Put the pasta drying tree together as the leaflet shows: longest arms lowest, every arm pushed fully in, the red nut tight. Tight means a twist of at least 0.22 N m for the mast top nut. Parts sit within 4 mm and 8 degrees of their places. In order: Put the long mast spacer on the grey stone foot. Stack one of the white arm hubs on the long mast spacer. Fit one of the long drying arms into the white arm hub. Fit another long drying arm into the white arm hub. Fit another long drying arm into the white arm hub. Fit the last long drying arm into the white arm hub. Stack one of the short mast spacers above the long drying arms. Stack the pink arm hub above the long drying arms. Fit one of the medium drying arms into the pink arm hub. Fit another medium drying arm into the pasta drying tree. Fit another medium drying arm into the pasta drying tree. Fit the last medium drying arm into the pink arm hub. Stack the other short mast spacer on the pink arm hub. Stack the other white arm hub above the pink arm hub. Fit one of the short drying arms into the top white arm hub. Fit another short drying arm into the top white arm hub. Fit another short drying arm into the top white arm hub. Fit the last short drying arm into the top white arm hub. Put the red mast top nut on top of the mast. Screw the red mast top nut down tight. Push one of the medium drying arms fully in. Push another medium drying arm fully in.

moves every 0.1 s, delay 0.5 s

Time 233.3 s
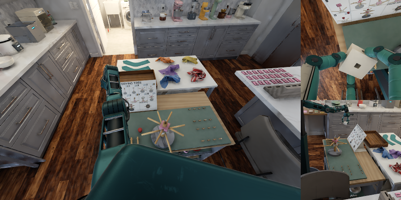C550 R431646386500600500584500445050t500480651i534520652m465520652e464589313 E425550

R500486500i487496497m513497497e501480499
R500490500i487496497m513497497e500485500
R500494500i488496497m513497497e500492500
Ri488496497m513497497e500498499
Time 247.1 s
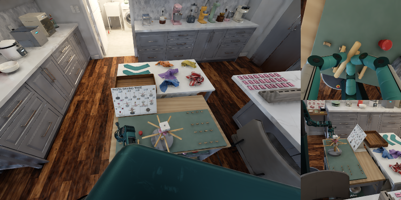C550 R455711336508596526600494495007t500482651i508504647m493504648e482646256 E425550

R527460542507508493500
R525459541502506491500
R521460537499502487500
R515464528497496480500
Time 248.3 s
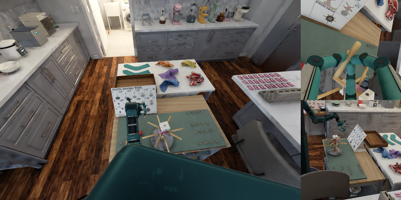C550 R489672372554569549583447483007t500482651i508504647m493504648e481637277 E425550

R526504486487503490500
R519503489489502492500
R513502492493502495500
R506501496496501497500
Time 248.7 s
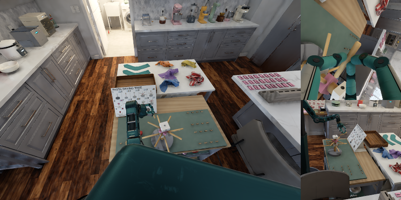C550 R507673368575555537558419502007t500482651i508504647m493504648e481634282 E425550

hold
R499500500500500500500
hold
hold
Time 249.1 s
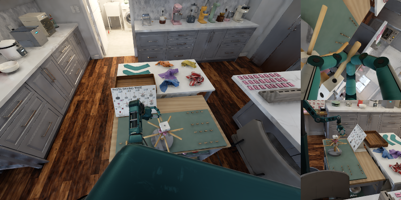C550 R516675363582550526549414513007t500482651i508504647m493504648e482633284 E425550

R500500498
R501500496499501501500
R501500495
R501500495
R501500496
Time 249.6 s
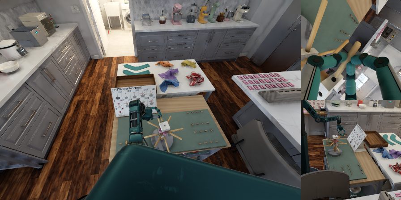C550 R517675363583550525547413515007t500482651i508504647m493504648e483632285 E425550

R501500497
R501500497
R501500496
R501500495
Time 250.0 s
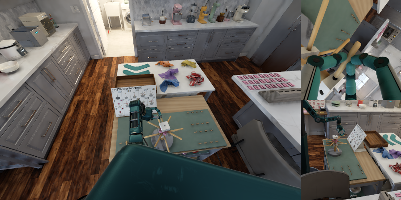C550 R517675361583551524548414515007t500482651i508504647m493504648e483633284 E425550

R501500494
R502500494
R502500494
R501500495498500499500
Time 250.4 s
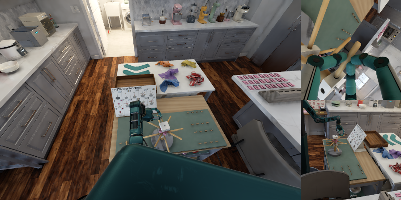C550 R517675360583551524548414515007t500482651i508504647m493504648e483634283 E425550

R501501495497500499500
R501501496
R501501495498500499500
hold
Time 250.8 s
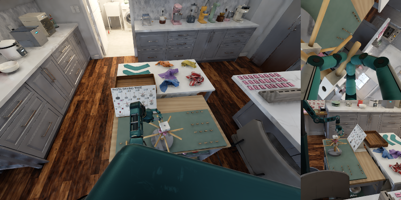C550 R518675357583551524548414515007t500482651i508504647m493504648e484635280 E425550

hold
R500500499
Rt500511495i494497497m506497496
R500501500t500504498i503502501m497502501
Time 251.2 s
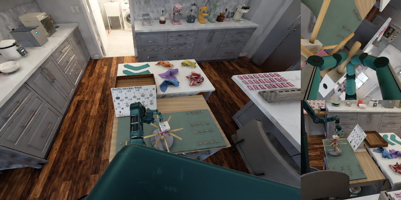C550 R518675355583550523548414517007t500482651i508504647m493504648e484636280 E425550

R499501500t500497501i510506505m489506504
R498500501t500496501i512507505m488507505
R496499501t500495501i512507504m488507504
R490495501t500497501i505503502m495503502
R481490499500500501500t500499500
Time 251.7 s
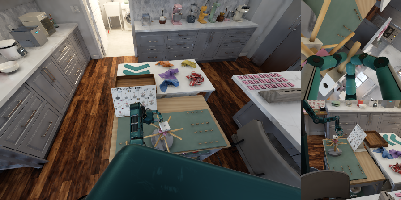C550 R518675355584550522547414518007t500482651i508504647m493504648e483635280 E425550

R470487497500501503500i499500500m501500500
R461488494498501507500
R455499490496502513500
R453512486495502518500
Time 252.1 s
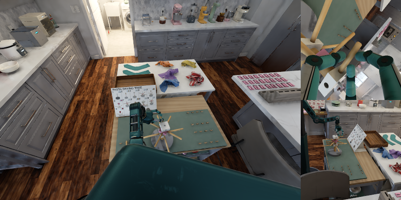C550 R517675356584550522547414518028t500478652i520511652m481511652e483635281 E425550

R455524482495503520500
R458530479495502520500
R460534477495502520500
R462536477495502520500
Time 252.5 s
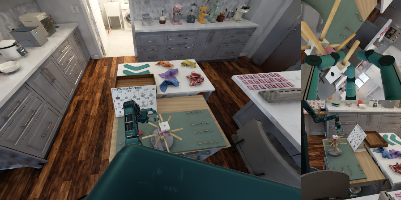C550 R504671354580556521553417519029t500478652i520511653m480511653e478634281 E425550

R463538477495502520500
R464539477495502521500
R465539477495503521500
R466540478496504521500
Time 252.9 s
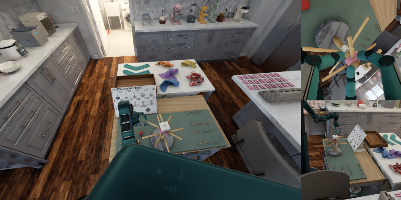C550 R485682346562577514574436523029t500477652i520511653m480511653e477636278 E425550

R469540478497505520500
R473538480498505519500
R479534484499506517500
R484529488500506514500
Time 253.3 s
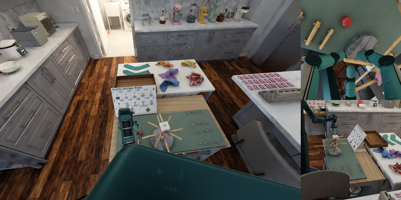C550 R469697336539592506589461524029t500477652i520511653m480511653e478639272 E425550

R490523492501505510500
R494517495501504507500
R497510497
hold
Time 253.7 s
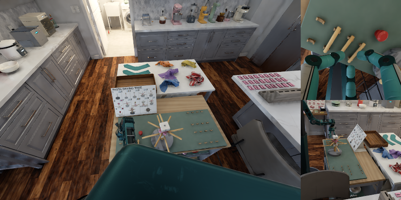C550 R457712329516599500597484519029t500477652i520511653m480511653e479641268 E425550

hold
hold
R500508500t500497500i502501500m498501500
R500516500t500494500i505503500m495503500
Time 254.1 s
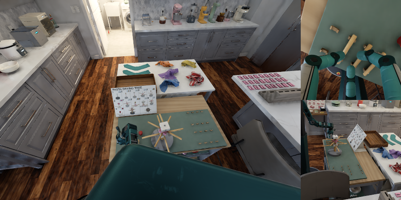C550 R451722325500600500599500512029t500477652i520511653m480511653e481643266 E425550

R500521500t500495500
R500521501i503502500
R500518501
R500513500
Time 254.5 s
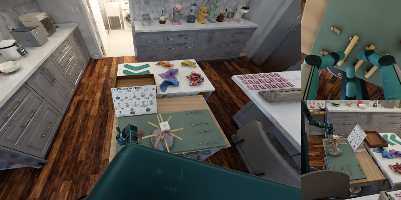C550 R451724324500600500599500511029t500477652i520511653m480511653e481642266 E425550

R500507499
R500502500
hold
hold
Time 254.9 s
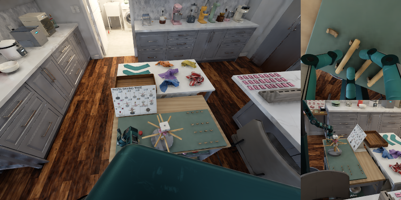C550 R451732325500600500599500511040t500472652i524514653m476514653e480640271 E425550

Rt500503500i497498500m503498500
Rt500508500i492496500m508495500
Rt500512500i489494500m511494500
Rt500502500i497498499m504498499
Rt500507497i490494495m510494495
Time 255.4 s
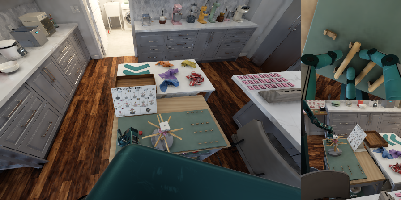C550 R451734325500600500599500512040t500472652i524514653m475514653e479639273 E425550

Rt500512494i485491491m515491491
Rt500517492i480489489m519489489
Ri486492492
Rm511494494
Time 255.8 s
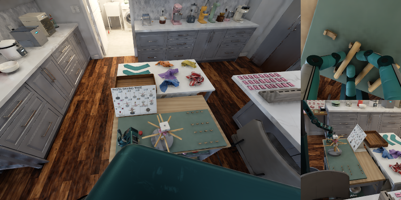C550 R451734325500600500599500512022t500480653i516509653m484509653e479639273 E425550

hold
R500499500
R500492500
R500484501499501500500
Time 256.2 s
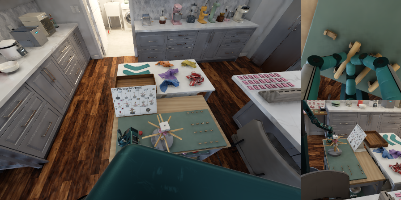C550 R451734325500600500599500512006t500482651i507504648m493504648e479639273 E425550

R502475505496507499500
R506471511492513498500
R512469522491519496500
R518469531492524494500
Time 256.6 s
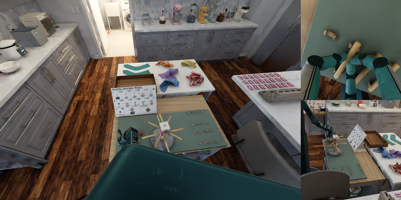C550 R451733325500600500599500512006t500482651i507504648m493504648e480640272 E425550

R523470537494526493500
R527472540497527493500
R530473542500527493500
R532474543502526494500
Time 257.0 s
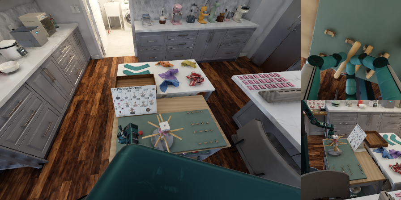C550 R454722329502600491600498495006t500482651i507504648m493504648e480639273 E425550

R533475543503525495500
R534475543504525495500
R536475542505525495500
R537475541506525496500
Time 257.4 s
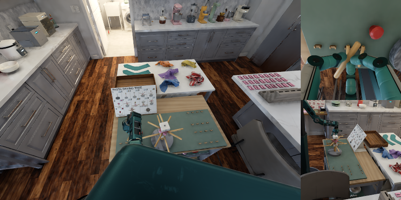C550 R464710345507599484590487459006t500482651i507504648m493504648e482633283 E425550

R539475540508524497500
R540475538509524497500
R542475536510524498500
R543475535510523499500
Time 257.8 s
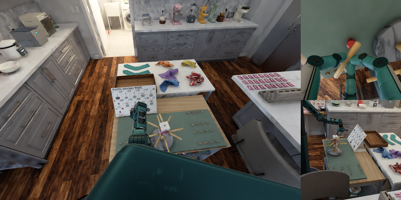C550 R479699363508599486568485429006t500482651i507504648m493504648e487625294 E425550

R545474533510522500500
R548474529511522501500
R553475521510521502500
R556478512506518501500
